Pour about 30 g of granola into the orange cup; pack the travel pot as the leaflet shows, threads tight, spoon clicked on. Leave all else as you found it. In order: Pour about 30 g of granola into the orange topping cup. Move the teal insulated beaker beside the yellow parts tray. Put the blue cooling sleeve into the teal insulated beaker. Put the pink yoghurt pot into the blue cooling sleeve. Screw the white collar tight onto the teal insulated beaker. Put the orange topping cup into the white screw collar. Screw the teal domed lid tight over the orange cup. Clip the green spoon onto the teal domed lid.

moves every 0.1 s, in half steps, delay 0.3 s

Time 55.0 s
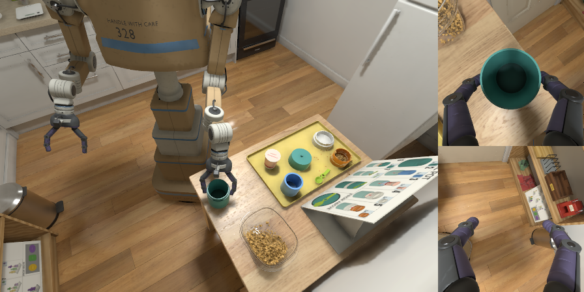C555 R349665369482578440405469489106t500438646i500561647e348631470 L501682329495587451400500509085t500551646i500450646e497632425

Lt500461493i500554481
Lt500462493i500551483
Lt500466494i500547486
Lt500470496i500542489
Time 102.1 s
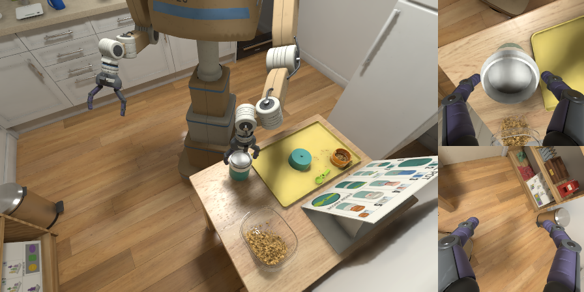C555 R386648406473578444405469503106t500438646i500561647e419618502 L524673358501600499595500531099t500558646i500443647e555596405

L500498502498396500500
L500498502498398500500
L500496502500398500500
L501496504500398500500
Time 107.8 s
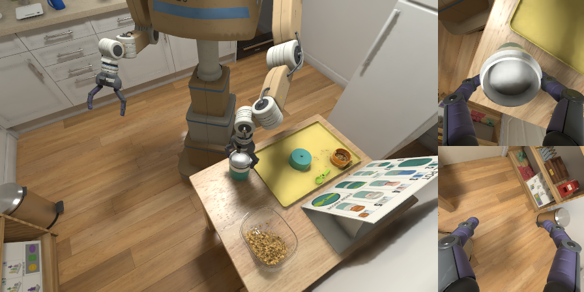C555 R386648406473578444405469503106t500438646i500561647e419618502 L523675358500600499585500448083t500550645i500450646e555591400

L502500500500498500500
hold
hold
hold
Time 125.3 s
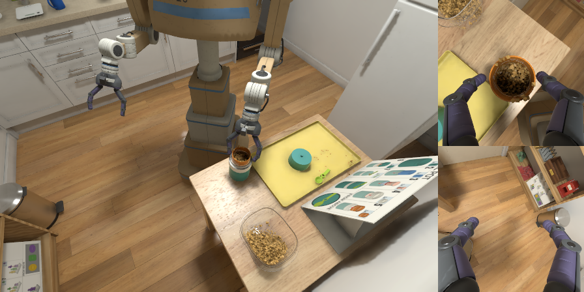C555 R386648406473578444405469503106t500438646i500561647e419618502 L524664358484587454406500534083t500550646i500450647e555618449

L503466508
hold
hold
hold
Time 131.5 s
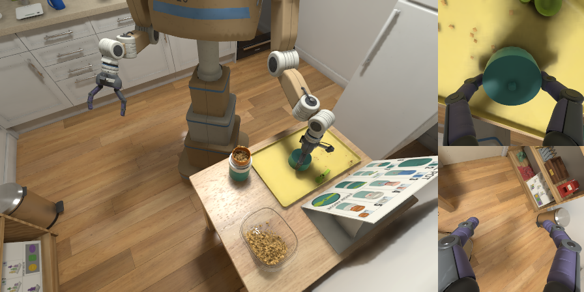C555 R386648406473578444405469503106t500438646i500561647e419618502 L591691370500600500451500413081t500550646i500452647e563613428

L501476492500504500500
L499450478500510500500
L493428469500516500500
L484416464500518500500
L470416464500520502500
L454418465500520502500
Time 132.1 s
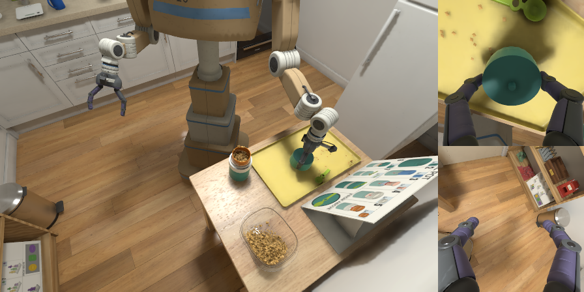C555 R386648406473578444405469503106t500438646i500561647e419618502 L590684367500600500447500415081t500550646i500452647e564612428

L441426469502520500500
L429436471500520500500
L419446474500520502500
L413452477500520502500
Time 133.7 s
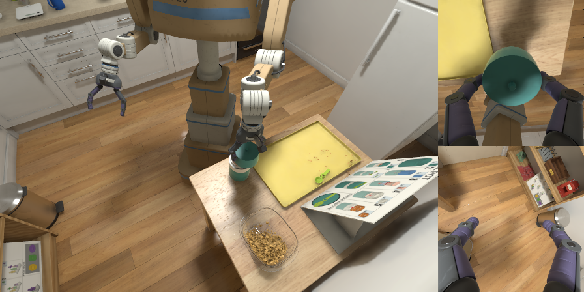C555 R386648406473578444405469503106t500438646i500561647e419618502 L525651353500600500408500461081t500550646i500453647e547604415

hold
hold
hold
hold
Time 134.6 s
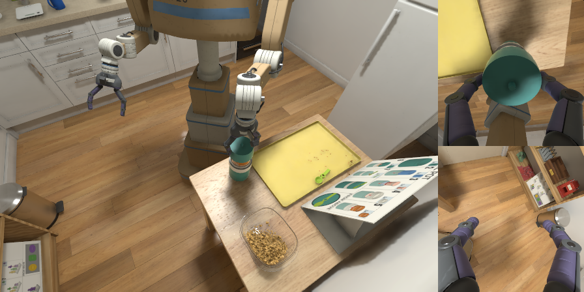C555 R386648406473578444405469503106t500438646i500561647e419618502 L523652358500600500406500465081t500550646i500453647e547607420

L503504504
L503514506
L503522504
L502526502
L500530502
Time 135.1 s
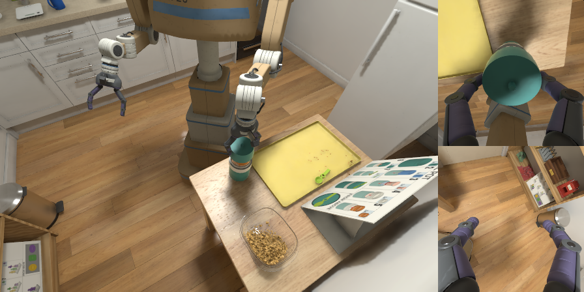C555 R386648406473578444405469503106t500438646i500561647e419618502 L523653358500600500406500465081t500550646i500453647e547608420

L500528502
L501516504
hold
hold
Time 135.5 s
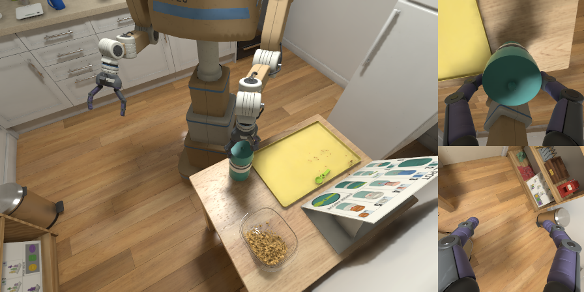C555 R386648406473578444405469503106t500438646i500561647e419618502 L523659358500600500406500465081t500550646i500453647e546608421

hold
hold
L502498502
L502502502
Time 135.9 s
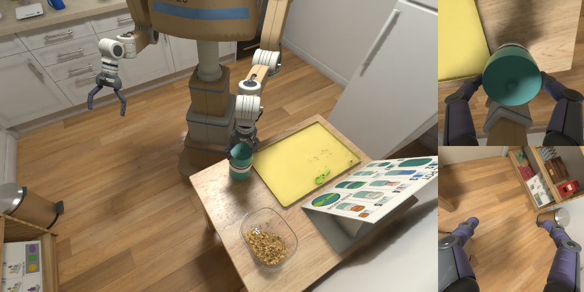C555 R386648406473578444405469503106t500438646i500561647e419618502 L523661358500600500406500465081t500550646i500453647e546609422

L500506502
L500508502
L500508500
L500508502
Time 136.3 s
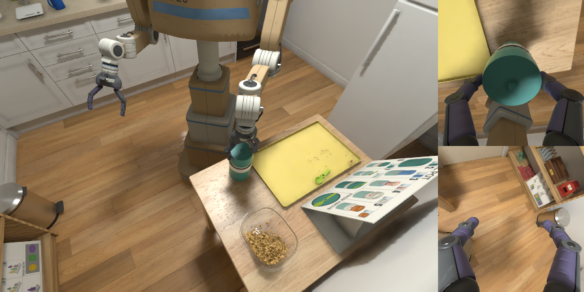C555 R386648406473578444405469503106t500438646i500561647e419618502 L524662358500600500406500465081t500550646i500453647e546609422

L503508504
L502496502
hold
hold
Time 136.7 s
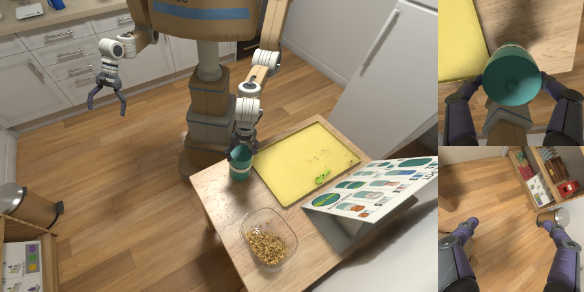C555 R386648406473578444405469503106t500438646i500561647e419618502 L523664358500600500406500465081t500550646i500452647e546609422

hold
hold
hold
hold
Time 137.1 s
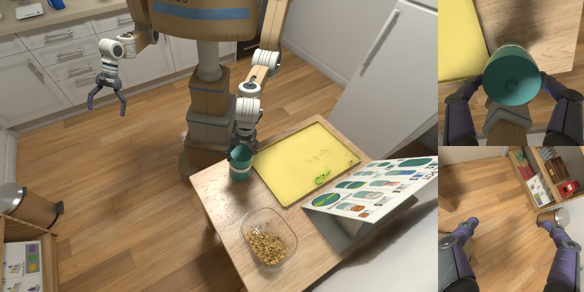C555 R386648406473578444405469503106t500438646i500561647e419618502 L523663358500600500406500465081t500550646i500452647e546609422

hold
L503502504500528500500
L503506504500570500500
L501512504502596498500
L501512504502606498500
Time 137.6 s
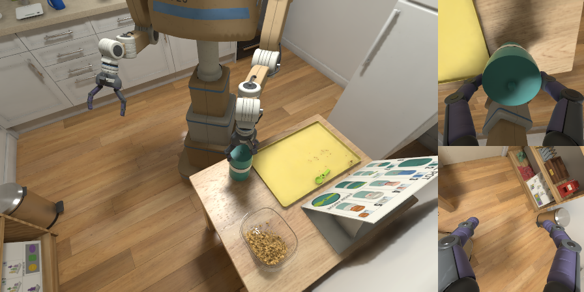C555 R386648406473578444405469503106t500438646i500561647e419618502 L523663358500600500406500465081t500550646i500452647e546609422

L503510504500608498500
L503510504500608500500t500461492i500557481
L503510504500608498500
L503510504500610498500
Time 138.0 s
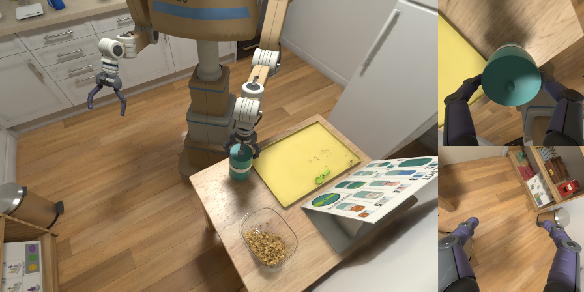C555 R386648406473578444405469503106t500438646i500561647e419618502 L523664358500600500403500525081t500549646i500452646e546609422

L503510506500606498500
L503510506500608498500
L503510506500606498500
L503510504500610500500
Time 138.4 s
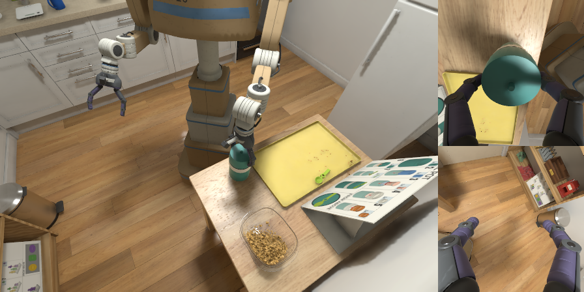C555 R386648406473578444405469503106t500438646i500561647e419618502 L523664358500600500450500587081t500550646i500452646e545608422

L503510504500610500500
L503510506498608500500
L503508506498606500500
L503508506500606500500
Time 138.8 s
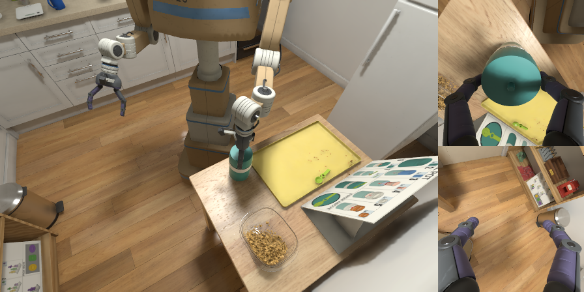C555 R386648406473578444405469503106t500438646i500561647e419618502 L523664358500600500527500596081t500549646i500452646e545607419

L503510504500608500500
L503508506500606502500
L503508506500608502500
L503508504500608502500
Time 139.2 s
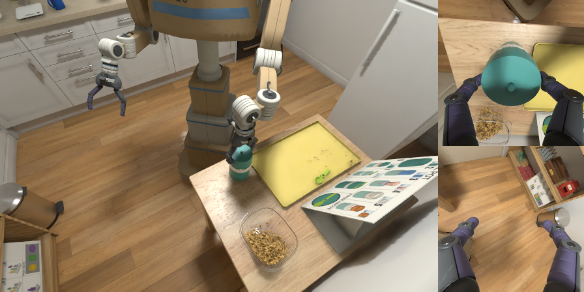C555 R386648406473578444405469503106t500438646i500561647e419618502 L523664358501600499588500548081t500549646i500452646e546604415

L503508506502606500500
L503508506502608500500
L503508504502608502500
L505508505502608502500
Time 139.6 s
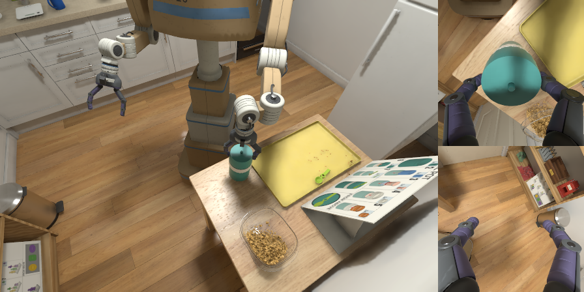C555 R386648406473578444405469503106t500438646i500561647e419618502 L523664358500600498596499472081t500550646i500452646e548600410

L505508505502606500500
L503508506502608500500
L503508506502608500500
L503508506500608500500
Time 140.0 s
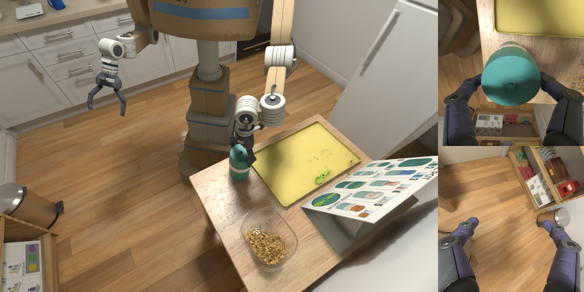C555 R386648406473578444405469503106t500438646i500561647e419618502 L523665358500600499547499412081t500549646i500452646e553595404

L503508506500610500500
L503508506502610500500t500464494i500555483
L503508506502582500500t500482499i500529497
L503508506500536500500t500501500i500500501
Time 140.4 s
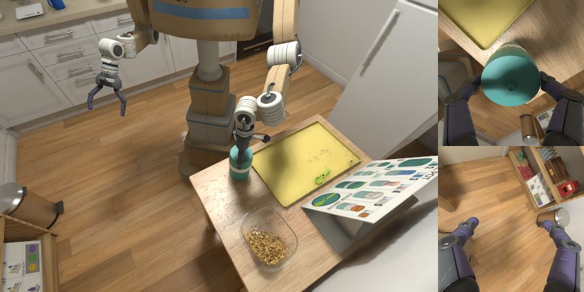C555 R386648406473578444405469503106t500438646i500561647e419618502 L523665358500600499471499404081t500549645i500451646e555591400

Lt500502500i500498500
Lt500504500i500496500
Lt500509500i500491500
Li500490500
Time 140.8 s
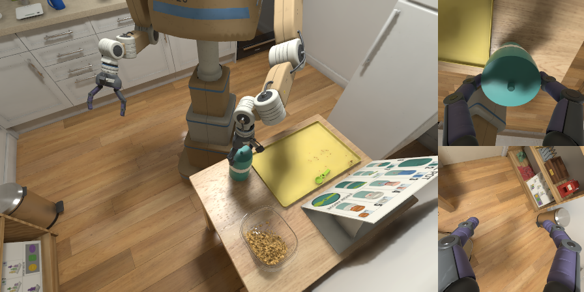C555 R386648406473578444405469503106t500438646i500561647e419618502 L523665358500600499425499434083t500550645i500450646e556589398

L501494504i500495500
L500490502t500500501i500499500
L500486502i500502500
L503486504
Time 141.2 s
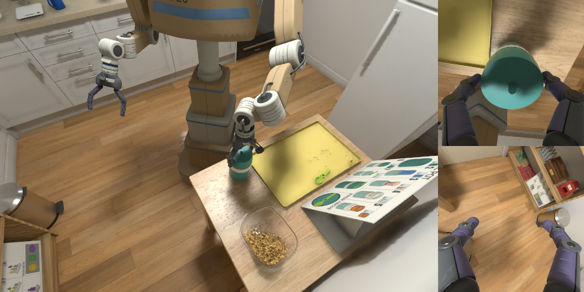C555 R386648406473578444405469503106t500438646i500561647e419618502 L523666358500600500424500435099t500559645i500443647e557590399

L503488504502474502500t500499500
L501492504502432502500
L500494502502406500500
L500496502500398500500
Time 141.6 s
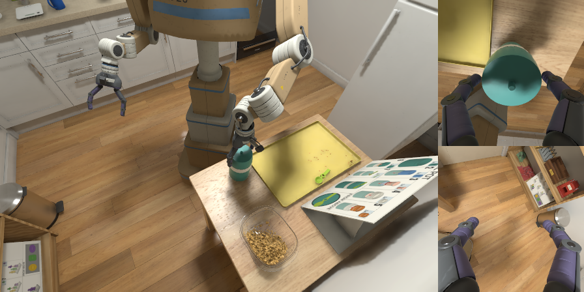C555 R386648406473578444405469503106t500438646i500561647e419618502 L523664358500600499424500435100t500559646i500442647e559585395

L501496504500398500500
L501498504500396500500
L503498504500394502500
L501498504500398502500
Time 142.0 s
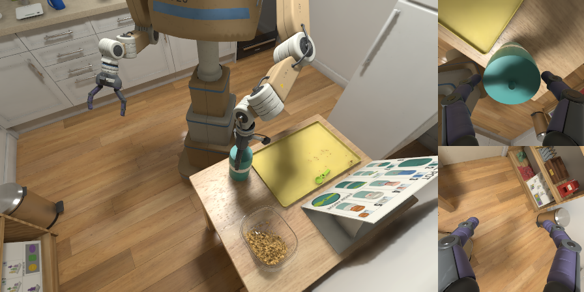C555 R386648406473578444405469503106t500438646i500561647e419618502 L523664358500600500475500403100t500558646i500442647e559584395

L500496502500396500500
L500496502502396500500
L500496502502398500500
L501498504500398500500
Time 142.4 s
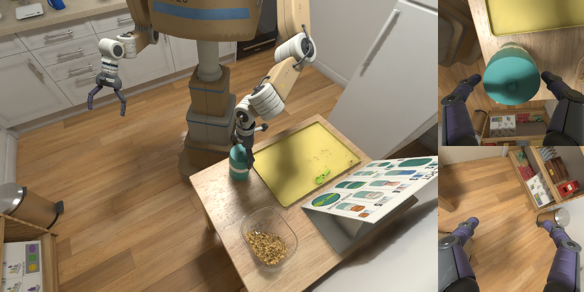C555 R386648406473578444405469503106t500438646i500561647e419618502 L523664358499600499550500413100t500558646i500442647e560584395

L501498504500396500500
L503498504500396500500
L500496502500396502500
L500496502500396502500
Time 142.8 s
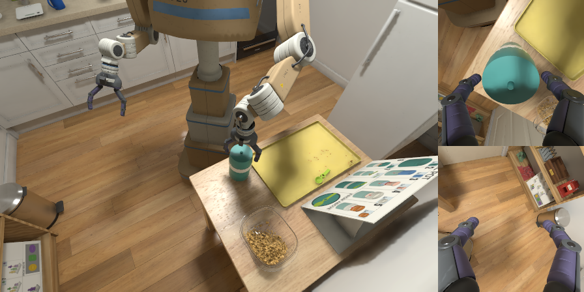C555 R386648406473578444405469503106t500438646i500561647e419618502 L523664358500600499596500473100t500558646i500442647e559584395

L500496502500398500500
L500496502500396500500
L501498504500398500500
L503498504500396500500
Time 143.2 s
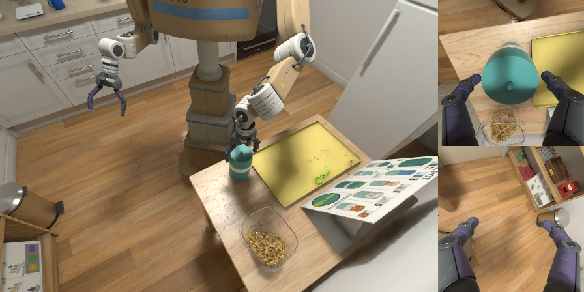C555 R386648406473578444405469503106t500438646i500561647e419618502 L523664358499600499588501547100t500558646i500442647e560584395

L503498504500396500500
L500496502500396502500
L500496502500396502500
L501498504500398500500
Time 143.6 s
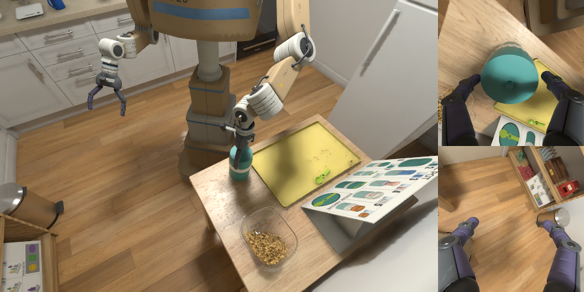C555 R386648406473578444405469503106t500438646i500561647e419618502 L523664358500600499530501595100t500558646i500442647e559584395

L501498504500398500500
L500496502500398500500
Re499500496 L500496502500398500500e449572561
Re491508495 L500496502500398500500e425610589
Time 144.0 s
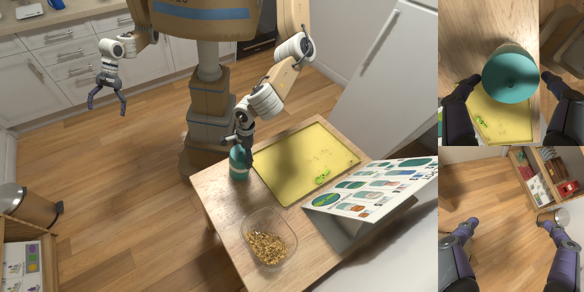C555 R386648406473578444405469503106t500438646i500561647e419618502 L523664358500600500454500589100t500558646i500442647e559584395

L519508517506404499500
L535512527512426496500
L526508522507468495500
hold
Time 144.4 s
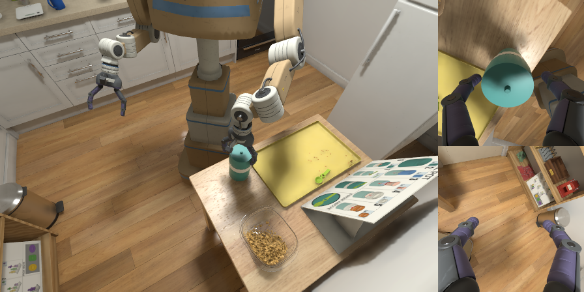C555 R386648406473578444405469503106t500438646i500561647e420617502 L519662355497600496412500548099t500558646i500442647e554590400

hold
hold
Lt500489500i500512500
hold
